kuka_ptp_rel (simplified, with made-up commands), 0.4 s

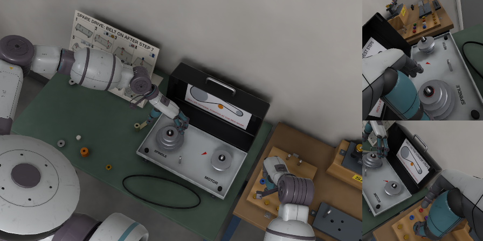R joints 7 64 15 118 78 -78 -8, 522 -458 1125, 0 0 -100, 87 49 0, 20, tips 21 30 153, 22 86 154, 9 55 93. L joints 92 35 -109 93 107 -35 -28, 634 -5 935, -10 -3 -99, -26 97 0, 119, tips 22 12 152, 34 -129 154, 9 -130 154. Torso joints 565. Base. Camera -144 -411 2537, 45 20 -87, 48 -88 5

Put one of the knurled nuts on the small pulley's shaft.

R: PTP_REL {A1 -0.08, A2 -0.09, A3 -0.14, A4 -0.33, A5 0.02, A6 0.07, A7 -0.28}
L: PTP_REL {A1 -0.57, A2 7.28, A3 2.64, A4 -2.06, A5 6.20, A6 -6.33, A7 -12.01}
L: GRIP(88.1)
L: SET_thumb({thumb_x 0.3, thumb_y -12.7, thumb_z 0.0})
L: SET_index({index_x -0.1, index_y 13.9, index_z 0.2})
L: SET_middle({middle_x -0.1, middle_y 14.7, middle_z -0.3})
